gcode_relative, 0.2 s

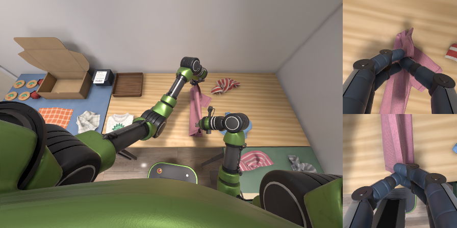R 380 -118 150, 27 7 -96, 9 -99 -5, 0, tips 0 0 143, 12 0 145, -12 5 147. L 693 -61 138, 29 6 -95, 20 -98 0, 0, tips 0 8 144, 12 -2 146, -12 -3 146. Base. Head 9 63. Camera 96 8 813, 45 7 -89, 15 -99 0

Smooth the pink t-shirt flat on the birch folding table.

T1 G91 G1 X-2.7 Y12.6 Z9.0 A-0.7 B0.7 C0.6 S0.4
T2 G91 G1 X-2.0 Y10.8 Z7.6 A-0.1 B0.6 C0.4 S0.0
